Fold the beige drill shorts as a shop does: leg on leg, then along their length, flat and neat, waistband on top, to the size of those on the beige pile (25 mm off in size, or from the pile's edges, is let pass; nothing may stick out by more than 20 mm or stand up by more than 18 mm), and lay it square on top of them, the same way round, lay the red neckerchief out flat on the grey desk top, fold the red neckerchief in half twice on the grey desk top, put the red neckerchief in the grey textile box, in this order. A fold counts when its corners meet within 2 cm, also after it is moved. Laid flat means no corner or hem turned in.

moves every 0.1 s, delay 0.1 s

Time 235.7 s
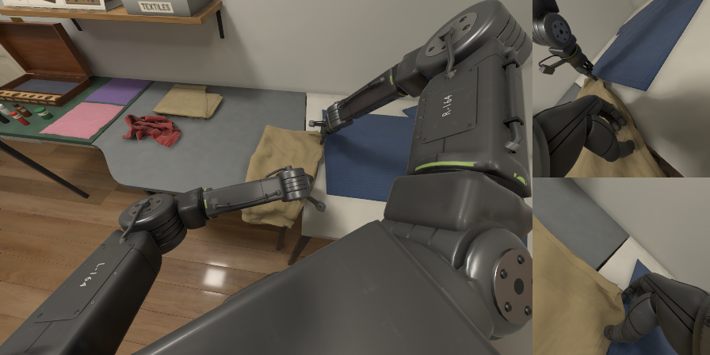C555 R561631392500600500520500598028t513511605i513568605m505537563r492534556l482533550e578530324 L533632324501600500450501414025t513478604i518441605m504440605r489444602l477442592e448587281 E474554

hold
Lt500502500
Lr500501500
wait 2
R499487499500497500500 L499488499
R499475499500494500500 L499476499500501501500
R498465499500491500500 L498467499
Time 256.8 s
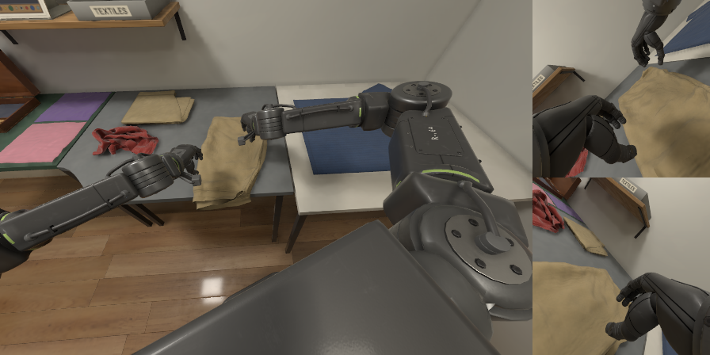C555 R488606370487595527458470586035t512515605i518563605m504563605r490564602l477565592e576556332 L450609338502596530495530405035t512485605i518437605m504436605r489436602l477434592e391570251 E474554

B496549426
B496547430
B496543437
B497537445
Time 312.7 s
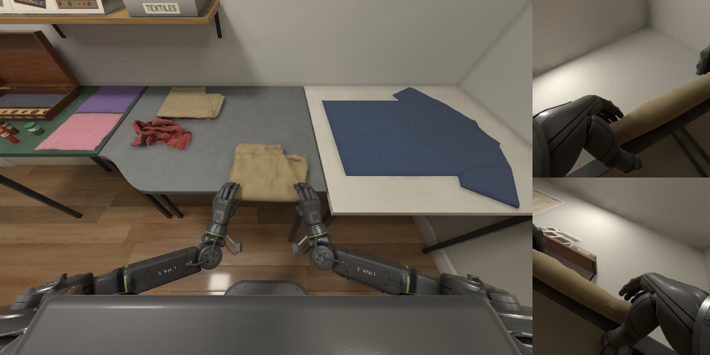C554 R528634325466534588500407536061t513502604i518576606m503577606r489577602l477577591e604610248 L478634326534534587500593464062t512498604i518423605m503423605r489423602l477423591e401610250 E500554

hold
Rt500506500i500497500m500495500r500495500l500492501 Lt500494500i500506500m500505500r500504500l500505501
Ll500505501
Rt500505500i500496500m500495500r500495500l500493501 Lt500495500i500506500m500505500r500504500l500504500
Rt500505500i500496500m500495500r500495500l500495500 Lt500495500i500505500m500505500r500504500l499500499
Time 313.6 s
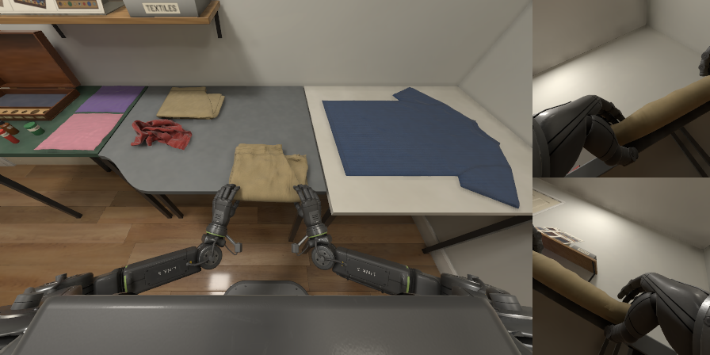C554 R528634325466534588500407536042t513513604i518568606m503566606r489565602l477563592e604610248 L478634326534534587499593464040t513487604i518436605m503434605r489432603l477430592e401610250 E500554

Rt500504500i500495500m500494500r500495500l500496500 Lt500496500i500505500m500505500r500505500l500506500
Rt500504500i500495500m500494500r500494500l500495500 Lt500496500i500505500m500505500r500506500
Rt500504500i500494500m500494500r500494500l500495500 Lt500496500i500505500m500505500r500506500l500504500
Rt500504500i500494500m500494500r500494500l500495500 Lt500496500i500505500m500505500r500506499l500505500
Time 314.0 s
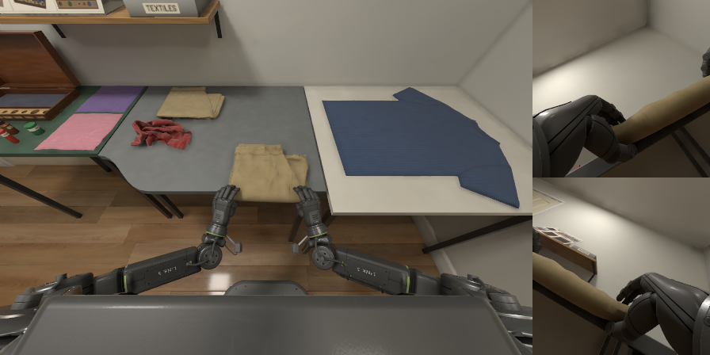C554 R528634325466534588500407536032t513517604i518563606m504560606r489559602l477557592e604610248 L478634326534534587499593464030t513483604i518441605m503440605r489437603l477435592e401610250 E500554

Rt500504500i500494500m500493499r500494500l500495500 Lt500496500i500505500m500505500r500506499l500505500
Rt500505500i500494500m500493499r500494500l500495500 Lt500496500i500505500m500505500r500506500l500505500
Rt500505500i500494500m500493499r500494500l500495500 Lt500496500i500505500m500505500r500505500l500505500
Rt500505500i500493500m500494500r500494500l500495500 Lt500495500i500505500m500505500r500505500l500505500
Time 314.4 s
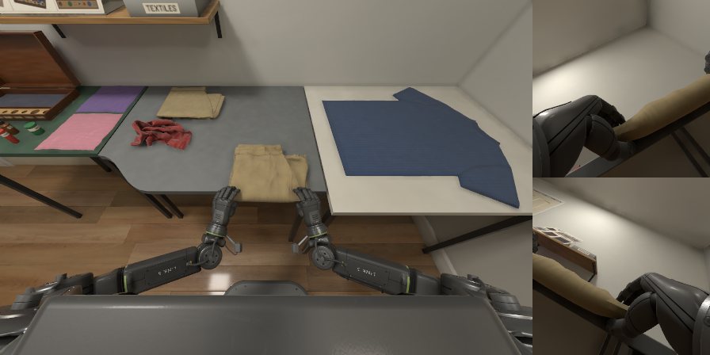C554 R528634325466534588500407536020t513521605i518555606m503553606r489552603l477551592e604610248 L478634326534534587499593464020t513479605i518447605m503446605r489443603l477441592e401610250 E500554

Rt500505500i500493500m500494500r500494500l500495500 Lt500495500i500505500m500505500r500506500l500505500
Rt500505500i500493500m500494500r500494500l500495500 Lt500495500i500506500m500505500r500506500l500505500
Rt500506500i500492500m500493499r500494499l500494500 Lt500494500i500506500m500506500r500507499l500505500
Rt500507500i500492499m500492499r501493499l500494500 Lt500494499i500507499m500506499r501508499l500505500
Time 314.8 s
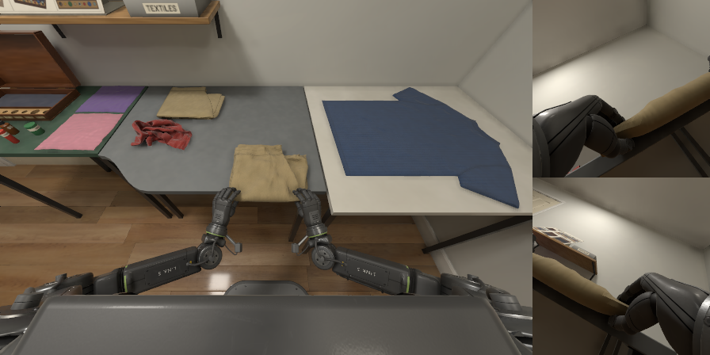C554 R528634325466534588500407536010t513526605i518548607m503549607r489545603l476544592e604610249 L478634326534534587499593464011t513475605i518452606m503451606r489449603l476449592e401610250 E500554

Rt500508499i500491497m500491498r501493499 Lt500493499i500508498m500507499r501507499l500505500
Rt500511497m500494497 Lt500497499i500509498m501508499r501507499l500505500
Rt502525491i498485494m501490495 Li499504499m501508499r500508499l501505500
Rt504536482i497478490m501487492r502493496 Lt501483495i498510497m501506497r500509499l501507500
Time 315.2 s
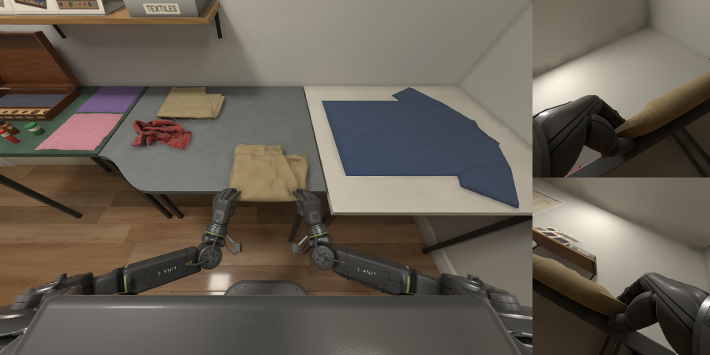C554 R528634325466533588500407536007t513527606i518546606m503547607r489542604l476540592e605610249 L478634326534534588499593464009t513476605i519455606m503454607r489453603l476454592e401610250 E500554

Rt505538479i498476488m501485492r502492496 Lt503469488i497516493m501509494r501509497
Rt505536480i499475488 Lt504461480i497522489m501512492r502509496
Rr501493497 Lr502510496
Lr502509496
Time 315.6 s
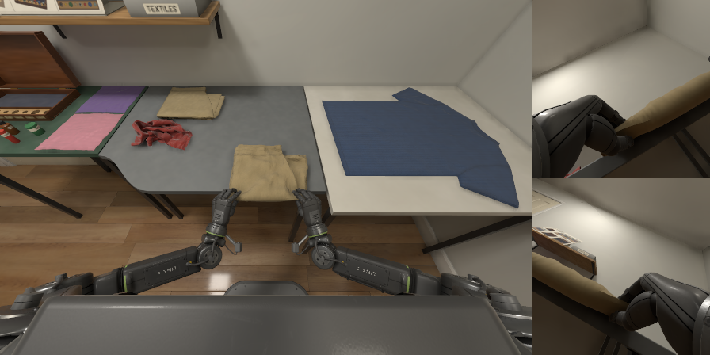C554 R528634325466533588500406535003t513530605i518546607m507547607r489541603l476540592e604610249 L478634326534534588499593464004t514472605i520455606m504454606r488455604l477460592e401610250 E500554

Lt504465481
Rr502494497 Lr503510496
Lr502509496
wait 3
R499495501497500500500 L500496501498500499500
R499488501496500500500 L500488501496501499500
R499481502495500500500 L500482502495501499500
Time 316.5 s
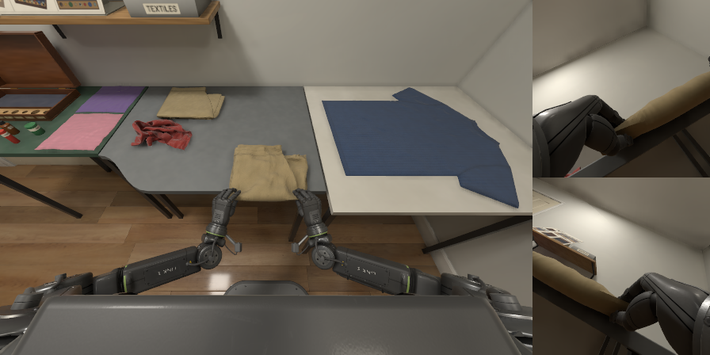C554 R528633325466534588500407536003t514530605i518546607m508547607r489540603l476540592e605610249 L478633326534534588499593464004t513471604i519454607m504454606r488456604l477460592e401610250 E500554

R500478502496500500500 L500478502496500499500i496524489r502508496
R500476503497500500500 L500476503497500499500
R500476503 L500475504m500512494
R500475505 L500475505t504465481
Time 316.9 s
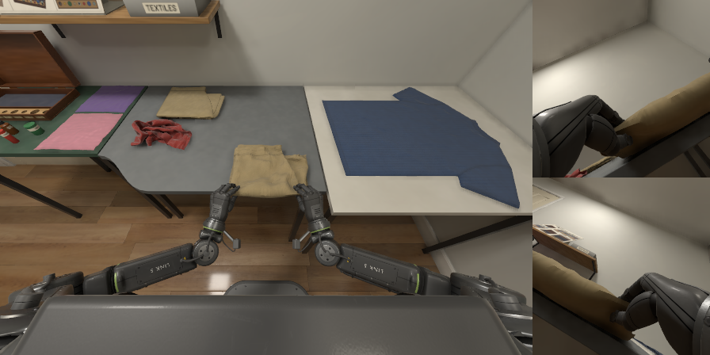C555 R528627326466539586500409541003t514530605i518546607m508546607r490537601l476540592e607607248 L478627327535538586500591459003t514471604i519455606m504455606r489459603l477460592e398608250 E500554

R500475507 L500475506
R500474509 L500475508
R500473510 L500474510
R500473511 L500473512e496493511
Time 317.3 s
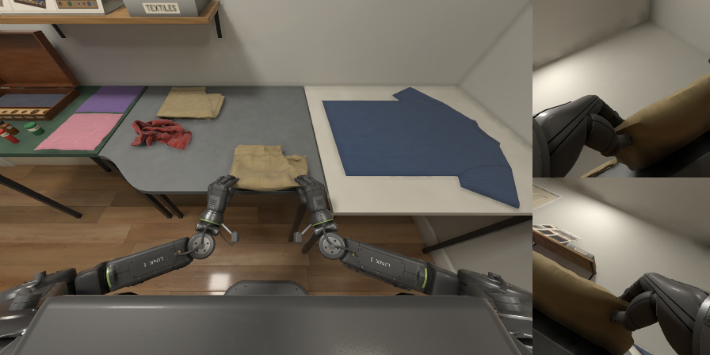C555 R528618329466539586500409542003t514530605i518546607m508546607r490537601l476540592e609605249 L478618329535539585500591458003t514471604i519455606m507456606r489459603l477460592e396606251 E500554

R500473513e504493513 L500473512e497493513
R500473514 L500473514
R500473515 L500473515
R500472515 L500472515
